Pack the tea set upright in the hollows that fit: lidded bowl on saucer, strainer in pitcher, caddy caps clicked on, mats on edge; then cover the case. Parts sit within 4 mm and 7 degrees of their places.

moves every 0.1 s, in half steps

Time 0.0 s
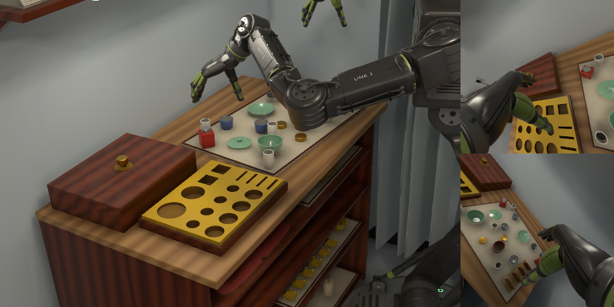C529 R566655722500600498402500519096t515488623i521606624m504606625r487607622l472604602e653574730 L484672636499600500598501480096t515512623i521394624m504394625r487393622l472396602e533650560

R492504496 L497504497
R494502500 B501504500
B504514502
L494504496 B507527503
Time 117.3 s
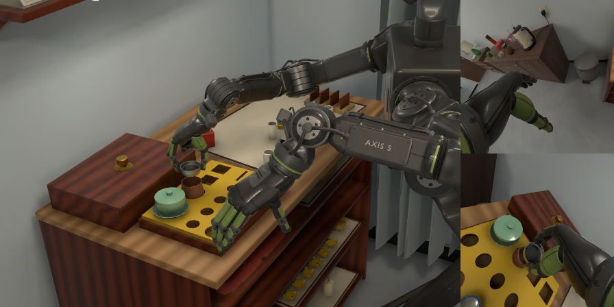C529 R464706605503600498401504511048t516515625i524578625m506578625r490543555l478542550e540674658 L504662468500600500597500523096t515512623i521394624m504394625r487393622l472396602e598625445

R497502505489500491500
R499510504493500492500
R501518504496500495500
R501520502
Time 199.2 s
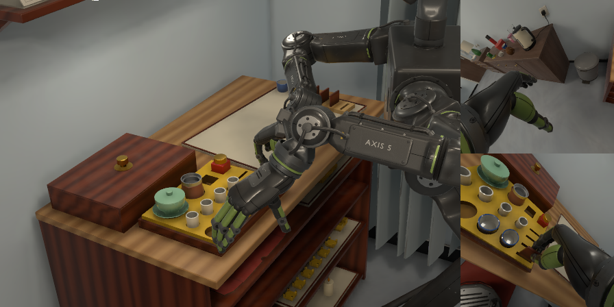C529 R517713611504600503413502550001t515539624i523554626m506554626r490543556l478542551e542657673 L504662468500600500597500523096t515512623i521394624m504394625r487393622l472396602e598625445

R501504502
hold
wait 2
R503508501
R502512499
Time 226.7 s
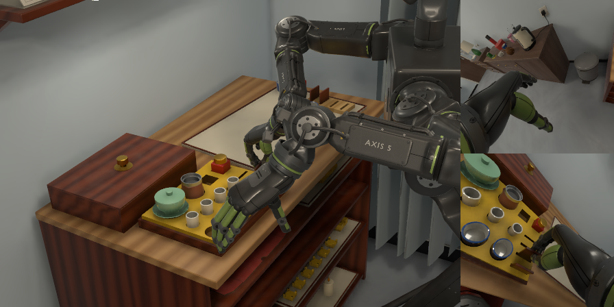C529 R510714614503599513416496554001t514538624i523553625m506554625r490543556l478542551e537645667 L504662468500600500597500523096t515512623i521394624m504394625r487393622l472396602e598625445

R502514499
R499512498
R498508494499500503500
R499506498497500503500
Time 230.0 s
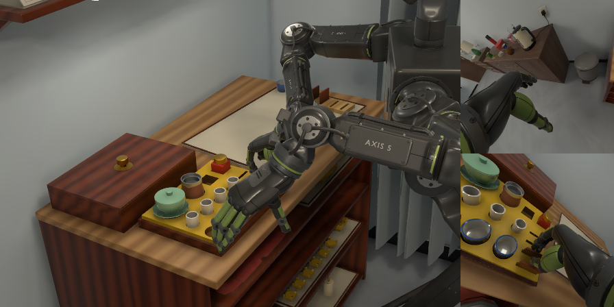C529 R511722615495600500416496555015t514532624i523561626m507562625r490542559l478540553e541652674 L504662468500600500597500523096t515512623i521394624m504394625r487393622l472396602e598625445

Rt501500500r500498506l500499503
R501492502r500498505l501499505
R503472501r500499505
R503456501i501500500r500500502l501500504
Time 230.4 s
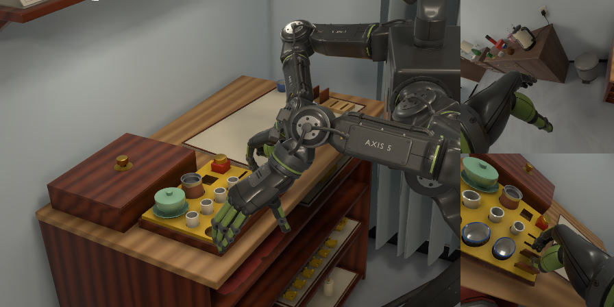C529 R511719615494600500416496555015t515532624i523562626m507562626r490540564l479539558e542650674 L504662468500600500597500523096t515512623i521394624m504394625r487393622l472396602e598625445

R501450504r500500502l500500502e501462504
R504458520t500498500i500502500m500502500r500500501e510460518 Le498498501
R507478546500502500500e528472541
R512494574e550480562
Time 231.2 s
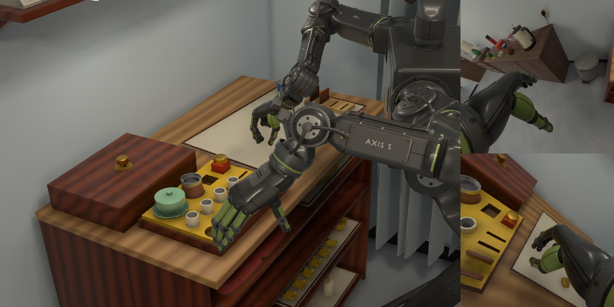C529 R516710644496600500417496556019t515530624i523564626m507564626r490540566l479539560e563642696 L504662468500600500597500523096t515512623i521394624m504394625r487393622l472396602e598625445

R525502603500502500500e609488557
R529502602e617490550
R533502601
R533502601499502498500
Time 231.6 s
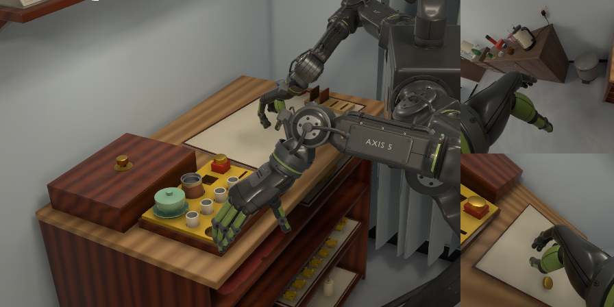C529 R522710666496600500418497557019t515530624i523564626m507564626r490540566l479539560e589640708 L504662468500600500597500523096t515512623i521394624m504394625r487393622l472396602e598625445

R536502602
R539502599502502499500
R542502596502502499500
R544502595
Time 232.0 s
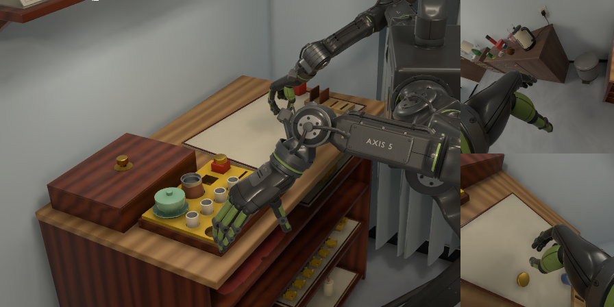C529 R530710688497600500418497558019t515530624i523564626m507564626r490540566l479539560e614643710 L504662468500600500597500523096t515512623i521394624m504394625r487393622l472396602e598625445

R546502594499502498500
R548502594e591518476
R549504591500502500500
R553504590500502500500
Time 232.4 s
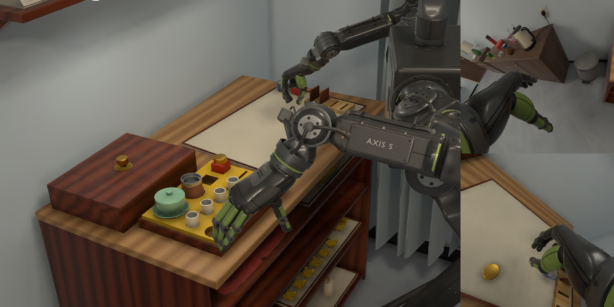C529 R541710709497600500419498559019t515530624i523564626m507564626r490540566l479539560e634646705 L504662468500600500597500523096t515512623i521394624m504394625r487393622l472396602e598625445

R554502588501502497500
R555502585501502497500e551508475
R558504586
R559504584500502500500
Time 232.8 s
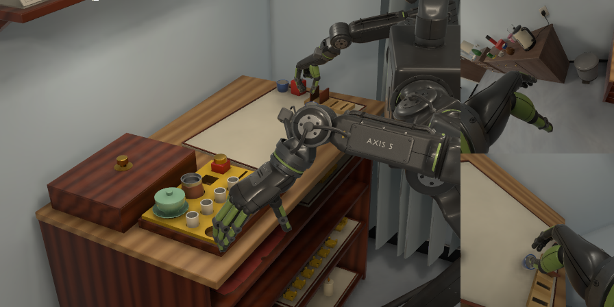C529 R554710728498600500420498560019t515530624i523564626m507564626r490540566l479539560e646647700 L504662468500600500597500523096t515512623i521394624m504394625r487393622l472396602e598625445

R560504579499502498500
R557502570
R550502562502502499500e519502487
R540504550e512504492
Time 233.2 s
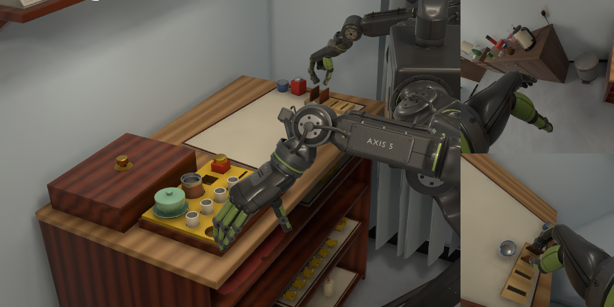C529 R566710743499600500421499561019t515530624i523564626m507564626r490540566l479539560e651646696 L504662468500600500597500523096t515512623i521394624m504394625r487393622l472396602e598625445

R531504536e510504492
R520510523499500498500
R508520510
R499520503
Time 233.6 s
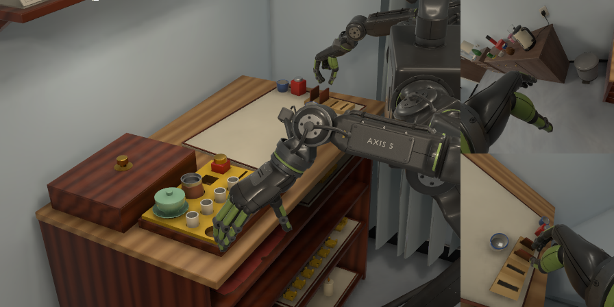C529 R570712748499600500421499561019t515530624i523564626m507564626r490540566l479539560e652647696 L504662468500600500597500523096t515512623i521394624m504394625r487393622l472396602e598625445

R498510501
hold
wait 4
R497502499
R495504497
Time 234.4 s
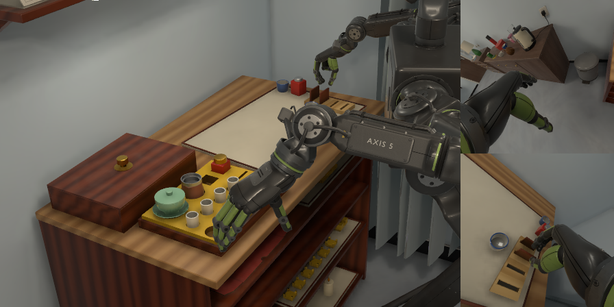C529 R570713748499600500421499561019t515530624i523564626m507564626r490540566l479539560e652647696 L504662468500600500597500523096t515512623i521394624m504394625r487393622l472396602e598625445

R495504497
hold
R497502499
hold
hold
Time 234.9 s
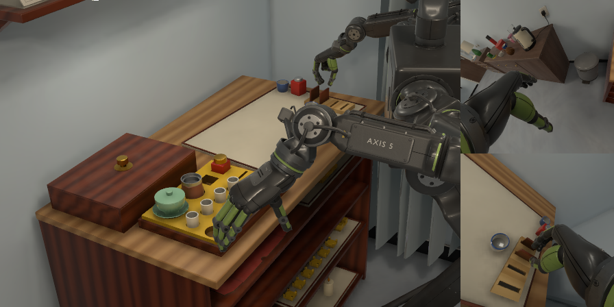C529 R569713747499600500421499561019t515530624i523564626m507564626r490540566l479539560e652647696 L504662468500600500597500523096t515512623i521394624m504394625r487393622l472396602e598625445

R496512501
R493524504
R493532504502500499500
R494536502t500503500i500496500m500496500
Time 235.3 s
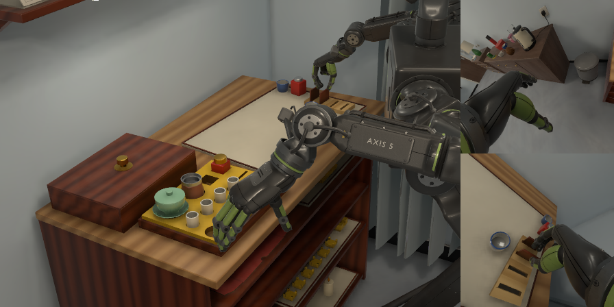C529 R568718748500600501421499561019t515530624i523564626m507564626r490540566l479539560e650647697 L504662468500600500597500523096t515512623i521394624m504394625r487393622l472396602e598625445

R497532499t500505500i500494500m500494500
R498524501i500494500m500494500
R498514501t500504500i500494499m500494499
Rt500504500i500494499m500494499
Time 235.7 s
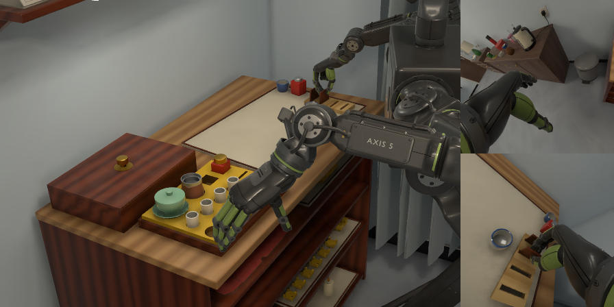C529 R568722748500600501421499561005t515535624i524556625m507556625r490540566l479539560e648647698 L504662468500600500597500523096t515512623i521394624m504394625r487393622l472396602e598625445

Rt500504500i500495500m500495500
Rt500499500i500499500m500495500
Rt501507498i499498499m499498499r500500499l500500499
Rt502515494i499495497m499496496r500500497l500500498
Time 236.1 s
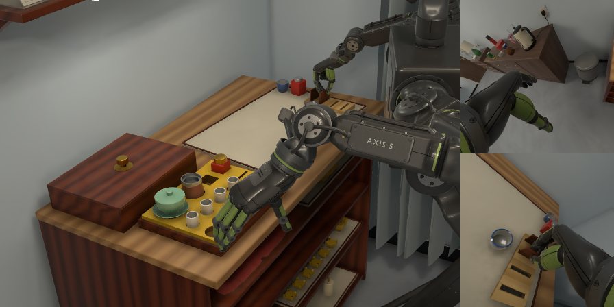C529 R568722748500600501421499561003t515536624i523554625m506553625r490540565l479539559e648647698 L504662468500600500597500523096t515512623i521394624m504394625r487393622l472396602e598625445

Rt502522491i498492496m499494495l501500497
Rt502519493m499492496r500500497
R497500499i498491497m499491496r500500497l501501497
R499484498r500500497
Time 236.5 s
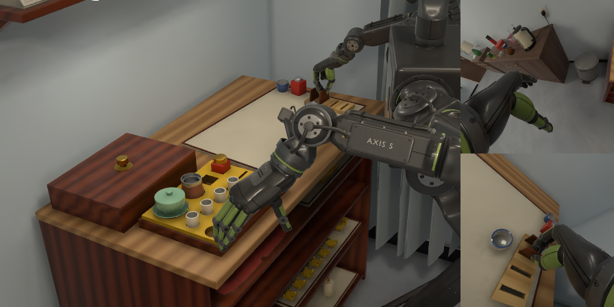C529 R568721748500600501421499561001t515538624i523554625m506554625r490540561l479540555e648647698 L504662468500600500597500523096t515512623i521394624m504394625r487393622l472396602e598625445

R500466500i498491496r500500497l500500498e514502491
R500444500r500500497l500500498e519504487
R497426499
R491430490r500501498l500501498
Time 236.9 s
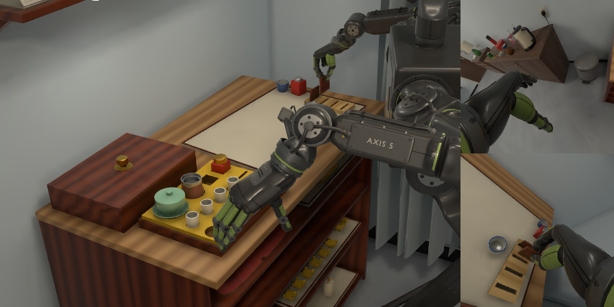C529 R568708748499600501421499561001t515538624i523554625m506554625r490540558l479540553e651647696 L504662468500600500597500523096t515512623i521394624m504394625r487393622l472396602e598625445

R481448481
R460470462
R440492440500498500500r499501499l500501499
R430502426e472498518
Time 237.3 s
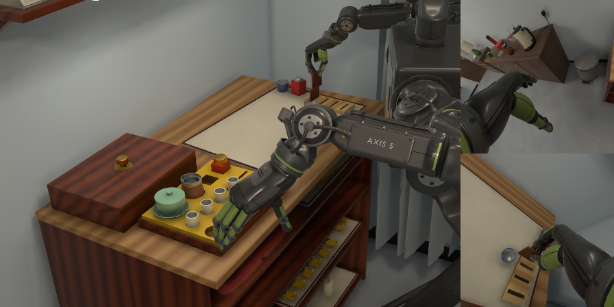C529 R559702738500600501420499561001t515538624i523554625m506554625r490541557l478541551e650645697 L504662468500600500597500523096t515512623i521394624m504394625r487393622l472396602e598625445

R426504421500498500500e464506520
R429502418498496501500r500501499 Le496504499
R430502416
R434504414500498500500
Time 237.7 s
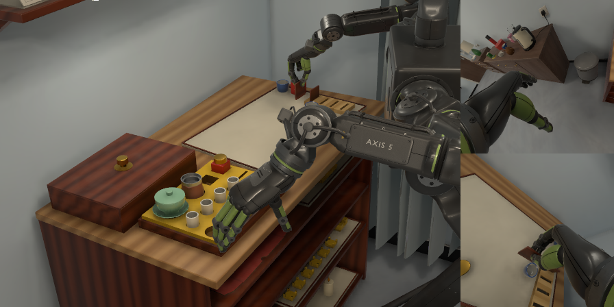C529 R543702719499600501419499559001t515538624i523554625m506554625r490542556l478541551e641646702 L504662468500600500597500523096t515512623i521394624m504394625r487393622l472396602e598625445

R435502412
R439504411500498500500
R440504408500496500500
R444504407
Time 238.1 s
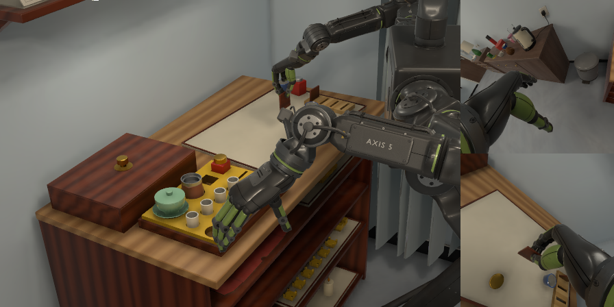C529 R530702699499600501418499557001t515538624i523554625m506554625r490542556l478541551e626643708 L504662468500600500597500523096t515512623i521394624m504394625r487393622l472396602e598625445

R446502406500498500500
R450502405500498500500
R454502404498498501500
R455502401498496501500t501517494r500501500
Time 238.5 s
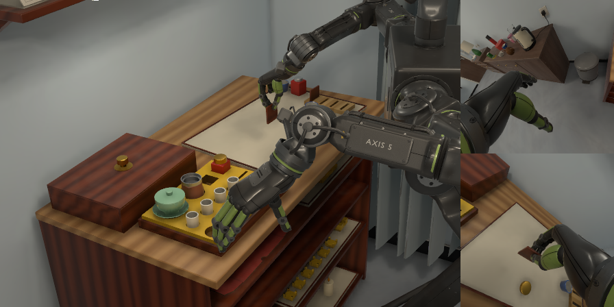C529 R520702678499600500417499556001t515538624i523554625m506554625r490542556l478541551e604642710 L504662468500600500597500523096t515512623i521394624m504394625r487393622l472396602e598625445

R457502400e388488486 Le500500500
R461502399500498500500e382488473
R464502398500498500500e385490464
R468504397500496500500e388492455
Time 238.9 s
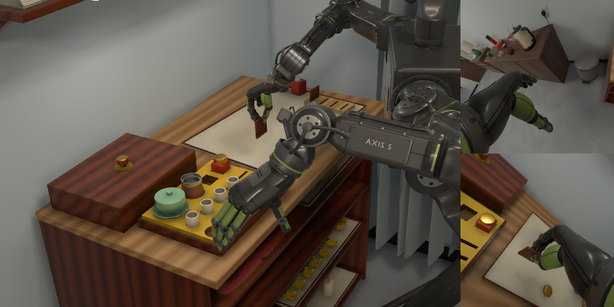C529 R511702655499600501416499554001t514538624i523554625m506554625r490543556l478541551e579640705 L504662468500600500597500523096t515512623i521394624m504394625r487393622l472396602e598625445

R471502398
R475502399
R478502400497498499500
R481502409e422498435
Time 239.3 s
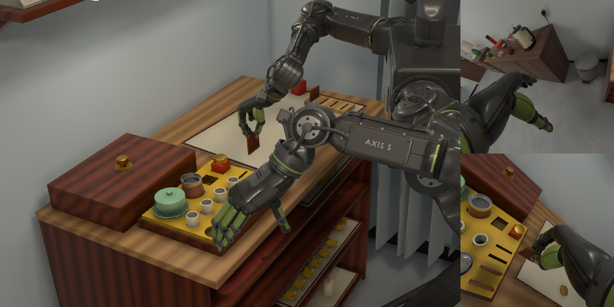C529 R506702633500600500415500553001t514538624i523554625m506554625r490543556l478541551e557641692 L504662468500600500597500523096t515512623i521394624m504394625r487393622l472396602e598625445

R488502424500498500500e436492441 Le498500501
R491502440
R495504458500498500500
R498510475
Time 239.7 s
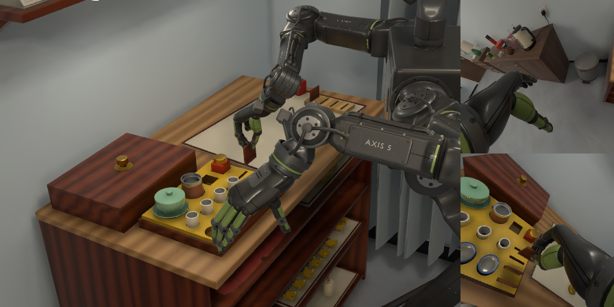C529 R503703620500600501415499552001t514538624i523554625m506554625r490543556l478541551e545641680 L504662468500600500597500523096t515512623i521394624m504394625r487393622l472396602e598625445

R501520491
R502518499
hold
hold
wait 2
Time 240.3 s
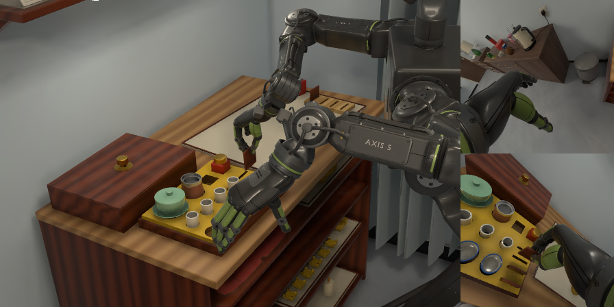C529 R503705620500600501415499552001t514538624i523554625m506554625r490543556l478541551e544643679 L504662468500600500597500523096t515512623i521394624m504394625r487393622l472396602e598625445

hold
hold
R504500505
R506500504
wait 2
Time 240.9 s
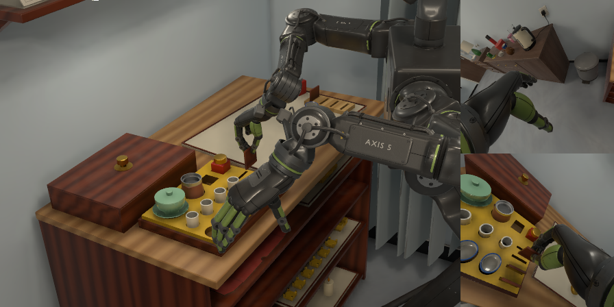C529 R504705620500600501415499552001t514538624i523554625m506554625r490543556l478541551e545643679 L504662468500600500597500523096t515512623i521394624m504394625r487393622l472396602e598625445

hold
R502508499506500498500
R501516496511500496500
R500522494513498496500
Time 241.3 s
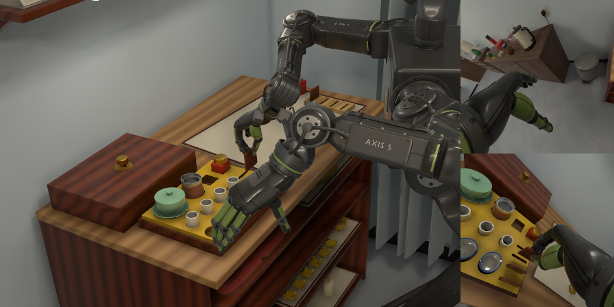C529 R504707619502600506414498552001t514538624i523554625m506554625r490543556l478541551e543644677 L504662468500600500597500523096t515512623i521394624m504394625r487393622l472396602e598625445

R500522494513498496500
R501522496513498496500
R501520497511500496500
R502522499508500498500
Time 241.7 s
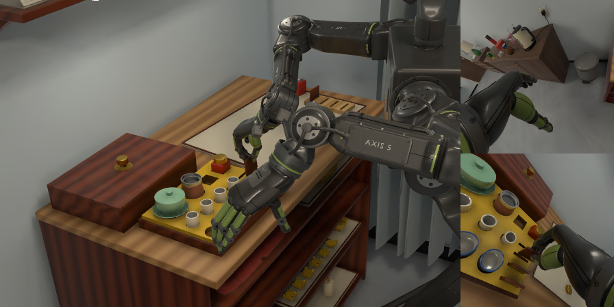C529 R503711619505599516414496551001t514538624i523554625m506554625r490543556l478541551e539646671 L504662468500600500597500523096t515512623i521394624m504394625r487393622l472396602e598625445

R502522499e494502487
R503514501e496496495 Le497504499
hold
Rt500517493i499492497m499490495
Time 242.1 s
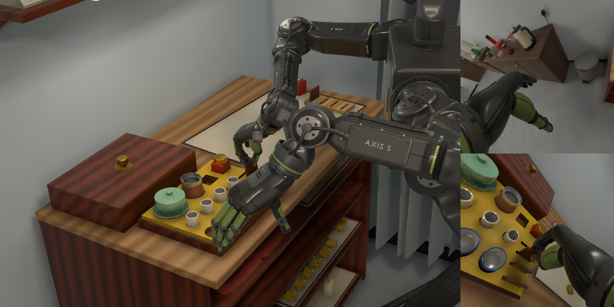C529 R504714619505598517414496550001t514538624i523554625m506554625r490543556l478541551e539646670 L504662468500600500597500523096t515512623i521394624m504394625r487393622l472396602e598625445

hold
hold
R499508503
R498512501498500501500
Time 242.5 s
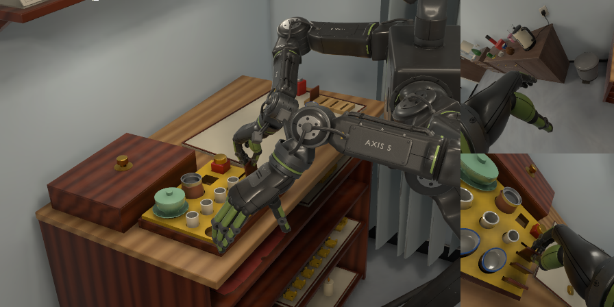C529 R503715619505599516414496550001t514538624i524554625m505554625r490543556l478541551e539647670 L504662468500600500597500523096t515512623i521394624m504394625r487393622l472396602e598625445

R499512498
R499508496498500501500
R499506498496500501500
R503504501495500504500
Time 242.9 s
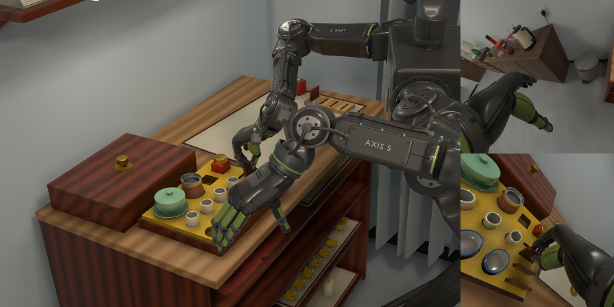C529 R503716618504599514414497551001t514538624i524554625m505554625r490543556l478541551e539648670 L503662468500600500597500523096t515512623i521394624m504394625r487393622l472396602e598625445

R503504503495500504500
R504506505495500504500
R504506505495500504500
R504504505495500504500
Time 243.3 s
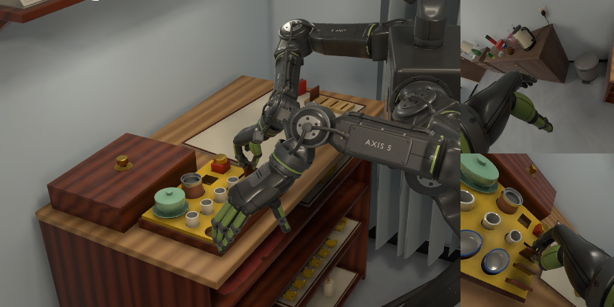C529 R503717618502599510414496551001t514538624i524554625m505554625r490543556l478541551e540649672 L504662468500600500597500523096t515512623i521394624m504394625r487393622l472396602e598625445

R503504503495500504500
R504506505495500504500
R504506505495500504500t502517494i498491497
R504504505494500502500
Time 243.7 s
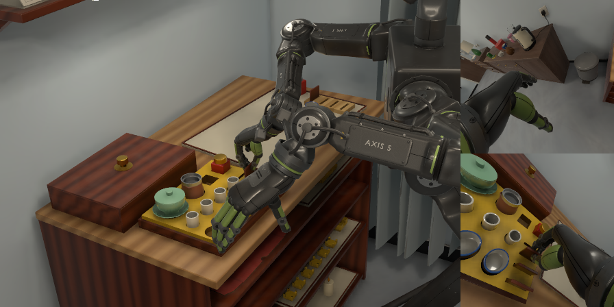C529 R503717619499600507414496551001t514538624i524553625m505553625r490543556l478541551e542650674 L504662468500600500597500523096t515512623i521394624m504394625r487393622l472396602e598625445

R504504505494500502500
R503504503497500503500
R503504501499500503500
R503502501
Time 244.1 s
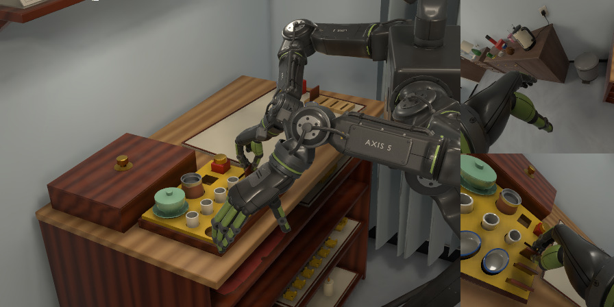C529 R503718619498600504414496551001t514537624i524553625m505553625r490543556l478541551e543650676 L504662468500600500597500523096t515512623i521394624m504394625r487393622l472396602e598625445

hold
hold
R503510503498500501500
R504520505
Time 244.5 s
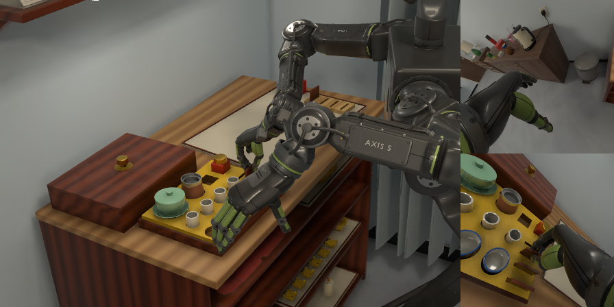C529 R504719619498600504414496551001t514537624i524553625m505553625r490543556l478541551e543651676 L504662468500600500597500523096t515512623i521394624m504394625r487393622l472396602e598625445

R504522505498500501500
R503516503
R503510503499500503500
hold
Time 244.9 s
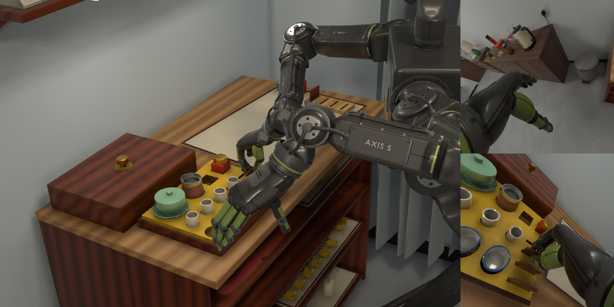C529 R504722620497600503414496551001t514537624i524553625m505553625r490543556l478541551e544653677 L504662468500600500597500523096t515512623i521394624m504394625r487393622l472396602e598625445

hold
Ri497491496
Rt501514495i498493497m500493496
Rt500505499i500498499m500498499
Rt500499500i501501500m500501500
Rt500497500i501503500m500503500
Rt500495500i500505500m500505500
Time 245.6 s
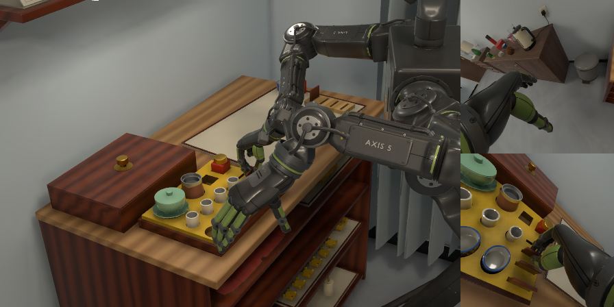C529 R504722620497600503414496551004t514536624i524554625m505555625r490543556l478541551e544653677 L504662468500600500597500523096t515512623i521394624m504394625r487393622l472396602e598625445

Rt501495500i500507500m500507500r500498503l500500503
Rt501498500m501505500r500497504l500499503
Rr500498507l501498506
R502498499
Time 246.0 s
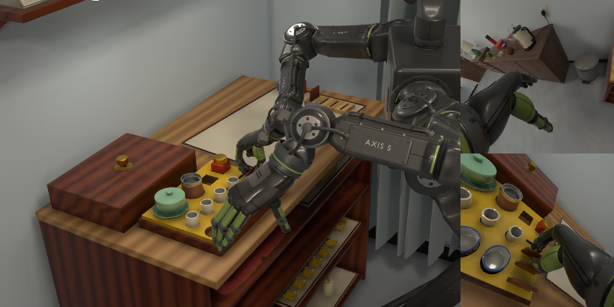C529 R504722620497600503414496551015t514531624i524561625m506561625r490540561l478540555e544653677 L504662468500600500597500523096t515512623i521394624m504394625r487393622l472396602e598625445

R502482499r500500504l500500503e496476501
R501464502r500500502l500500502
R501452504r500500502
R503450510t500498500i500502500m500503500
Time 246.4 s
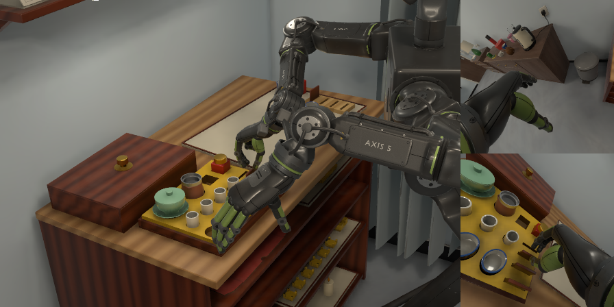C529 R504715620497600503414496551015t515532624i524562625m506562625r490540565l479539559e544648678 L504662468500600500597500523096t515512623i521394624m504394625r487393622l472396602e598626445

R509466533
R515488558498502501500l500500501
R519498582e561484564
R524502598500502500500e576480572
